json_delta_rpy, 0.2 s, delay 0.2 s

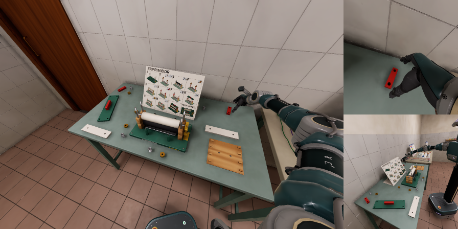R 645 -582 67, 22 25 -94, 78 -63 2, 96, tips 15 -11 123, 24 105 125, 6 105 125, -10 40 66, -21 39 60. Base. Head -11 46. Camera 133 -23 614, 68 -13 -72, -20 -98 0

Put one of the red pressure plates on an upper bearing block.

{"arm": {"position": {"x": -0.4, "y": -0.2, "z": -0.3}}}
